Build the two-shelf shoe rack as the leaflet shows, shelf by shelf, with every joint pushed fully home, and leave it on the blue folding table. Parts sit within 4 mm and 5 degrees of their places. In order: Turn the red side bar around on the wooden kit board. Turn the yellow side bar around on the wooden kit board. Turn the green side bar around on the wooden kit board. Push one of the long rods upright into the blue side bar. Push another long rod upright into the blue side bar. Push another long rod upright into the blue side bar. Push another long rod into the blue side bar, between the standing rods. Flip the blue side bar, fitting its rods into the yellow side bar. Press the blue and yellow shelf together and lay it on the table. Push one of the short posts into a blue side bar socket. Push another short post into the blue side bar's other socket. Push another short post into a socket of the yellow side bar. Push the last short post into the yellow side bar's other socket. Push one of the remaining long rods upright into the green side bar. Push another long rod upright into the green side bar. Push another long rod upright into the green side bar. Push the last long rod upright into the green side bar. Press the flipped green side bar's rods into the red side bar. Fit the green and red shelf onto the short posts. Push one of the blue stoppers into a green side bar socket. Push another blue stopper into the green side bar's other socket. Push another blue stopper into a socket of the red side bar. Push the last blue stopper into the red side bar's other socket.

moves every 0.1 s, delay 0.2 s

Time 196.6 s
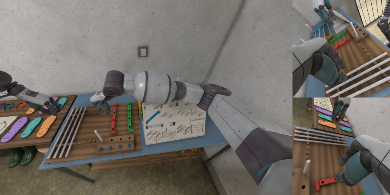C543 R437616338500600499411500545011t521536653i523580655m509554592e572582336 L356619346500600500401500487012t521458653i529426655m506426654e332557238 E493543

R487510469
R493514481
R497513492500500500500
R500510498
R500506501
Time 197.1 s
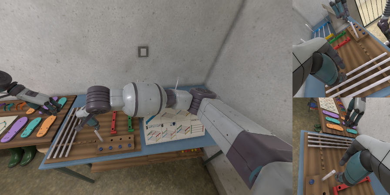C543 R430620321501600499412501547011t522536653i523580655m509554592e564587335 L357619346500600500401500487012t521458653i529426655m506426654e332557238 E493543

R500502501
R500500500
hold
R500501500t500501500i500499500
R499504500t500504499i500497499e500498500
R499508500t500501500i500499500
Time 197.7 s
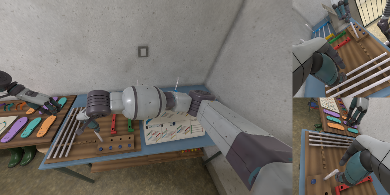C543 R430622321501600499412501547011t521536653i523580655m509554592e564588334 L356619346500600500401500487012t521458653i529426655m506426654e332557238 E493543

R499513501
R500519500
R500521500
R500520500
R500516500
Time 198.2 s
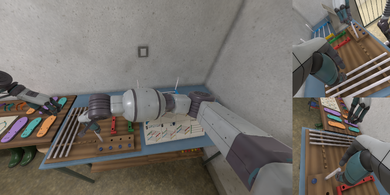C543 R429629321501600499412501547009t521537653i523579655m509554592e565592333 L356620346500600500401500487012t521458653i529426655m506426654e332557238 E493543

R500511500
hold
hold
R500500500t500502500i500499500
Rt500505500i501496500
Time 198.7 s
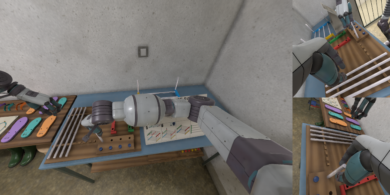C543 R429635321501600499412501547009t521537653i523579655m509554592e565594331 L356620346500600500401500487012t521458653i529426655m506426654e332557238 E493543

hold
Rt500505500i501496500
Rt500504500i500496500
Rt500504500i500496500
Rt500505500i500496500
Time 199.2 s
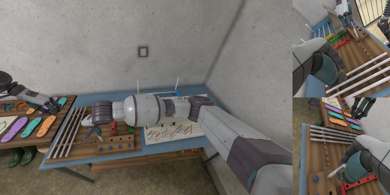C543 R429635321501600499412501547001t522543653i524574655m509554592e565595331 L356620346500600500401500487012t521458653i529426655m506426654e332557238 E493543

Rt500503499i500497499
Rt501507497i501494497m500500497
Rt501510496i502490496m500499496
hold
Rm500500496
Rm500500496
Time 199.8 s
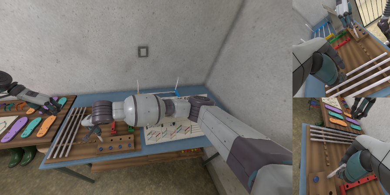C543 R429635321501600499412501547000t522545653i524573654m509554589e565595331 L356620346500600500401500487012t521458653i529426655m506426654e332557238 E493543

Rm500500496
Rm500500496
hold
R500498500m500500496
R500495500
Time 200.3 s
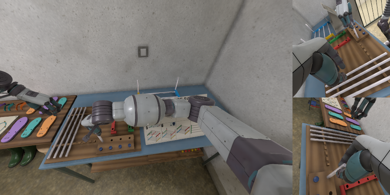C543 R429635321501600499412501547000t522545653i524573654m509554584e565595331 L356620346500600500401500487012t521458653i529426655m506426654e332557238 E493543

R500489500m500501497
R500483500e498489506
R502474502500499500500e499483509
R505468505500497500500e504479509
R515472513500493500500
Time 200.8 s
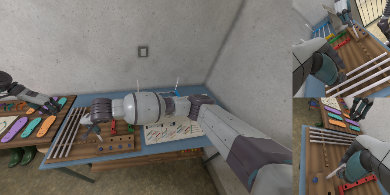C543 R429629321501600499412501547000t522545653i524573654m509555580e565590333 L356620346500600500401500487012t521458653i529426655m506426654e332557238 E493543

R525481521500488500500
R533493528499484500500
R537497533499482500500
R539500535499481500500
R538501535500481500500
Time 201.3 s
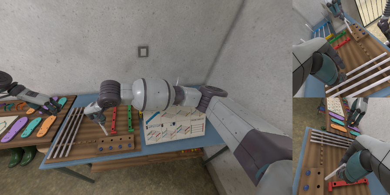C543 R441619331501600499404501528000t522545653i524573654m509555579e581580334 L356620346500600500401500487012t521458653i529426655m506426654e332557238 E493543

R538501534500481500500
R538500534499481499500
R538500534499481499500
R538500534499480499500
R538502534500480499500e511495497
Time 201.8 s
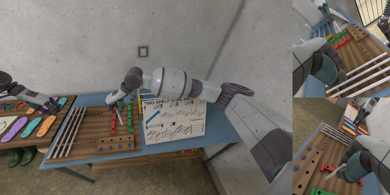C543 R462618349501600499400501492000t522545653i524573654m509555579e597575331 L356620346500600500401500487012t521458653i529426655m506426654e332557238 E493543

R538501534500481500500e508494499
R537501533500482499500
R535503530499482499500
R527507524499486499500
R518513516500491498500
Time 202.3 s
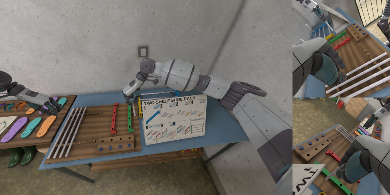C543 R482619367501600500409500458000t522545653i524573654m509555579e601573329 L356619346500600500401500487012t521458653i529426655m506426654e332557238 E493543

R509514508500495498500
R502511502
hold
R500502500
hold
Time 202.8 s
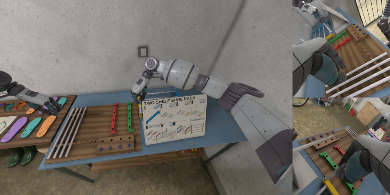C543 R489624372501600499415500447000t522545653i524573654m509555579e600575329 L356619346500600500401500487012t521458653i529426655m506426654e332557238 E493543

hold
R500502502500500501500
R500504503500500502500
R500506502499500502500
R500506501
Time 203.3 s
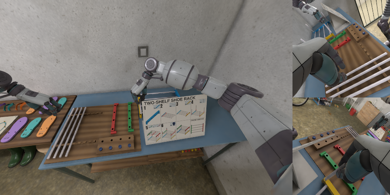C543 R489625373501600499415500447000t522545653i524573654m509555579e600576329 L356619346500600500401500487012t521458653i529426655m506426654e332557238 E493543

R500506500
R500505500
R500504500
R500504500
R500503500
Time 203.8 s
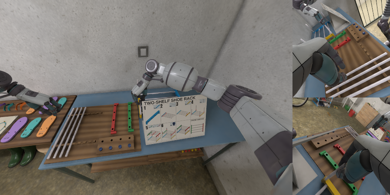C543 R489628374499600498415498447000t522545653i524573654m509555579e600578329 L356619346500600500401500487012t521458653i529426655m506426654e332557238 E493543

R500503500
Re501497500
hold
hold
hold
